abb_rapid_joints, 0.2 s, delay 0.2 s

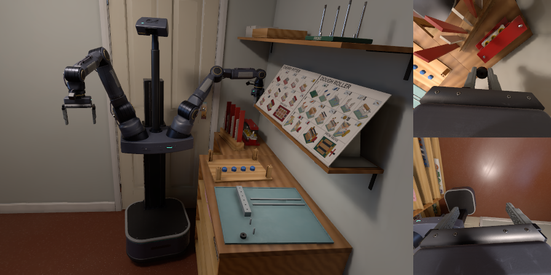R joints -11 1 -29 93 -19 81 -16, 362 -398 350, 0 0 -100, 0 -100 0, 110. L joints -47 -33 -106 53 -38 94 134, 0 727 322, 0 -1 -100, -54 84 -1, 24. Torso joints 575. Base. Camera 1650 -185 772, -88 29 -37, 29 95 7
T_ROB_R: MoveAbsJ [-10.8,1.0,-28.8,92.6,-18.7,80.7,-15.8], vmax, fine, tool0;
T_ROB_R: g_MoveTo 110.0;
T_ROB_L: MoveAbsJ [-46.6,-32.6,-106.1,52.8,-38.3,93.9,134.4], vmax, fine, tool0;
T_ROB_L: g_MoveTo 24.5;
Set_torso [574.8];
Set_base [0.0,0.0,0.0];

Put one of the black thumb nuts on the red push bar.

T_ROB_R: MoveAbsJ [-10.9,1.0,-28.7,92.6,-18.8,80.7,-15.7], vmax, fine, tool0;
T_ROB_L: MoveAbsJ [-48.5,-36.6,-108.6,57.6,-40.9,86.2,138.6], vmax, fine, tool0;
T_ROB_L: g_MoveTo 18.6;
Set_base [0.3,0.0,0.0];
